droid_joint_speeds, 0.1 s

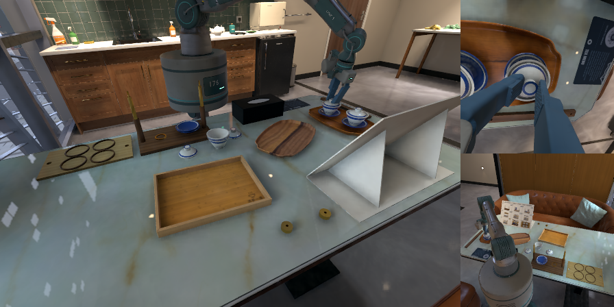R joints -23 68 63 11 56 -44, 631 301 829, -18 10 -98, -85 49 21, 24. Torso joints 255. Base. Camera 988 -703 1187, -60 57 -56, 71 71 -3

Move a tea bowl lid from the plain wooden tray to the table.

[0.01, -0.15, 0.10, -0.01, 0.05, 0.00, 1.00, 0.000, 0.000, 0.000, 0.00]
